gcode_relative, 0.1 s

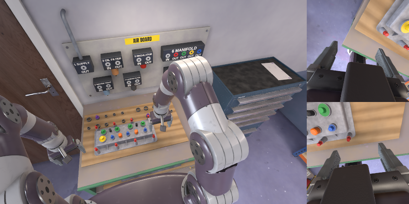R 408 -144 169, 2 0 -100, 4 -100 0, 94. L 347 298 167, 0 0 -100, 35 -93 0, 94. Base. Camera 18 -17 854, 63 -15 -76, -23 -97 0

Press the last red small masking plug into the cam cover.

T1 G91 G1 X-0.1 Y-10.2 Z-0.6 A0.4 B0.3 C-0.4 S93.8
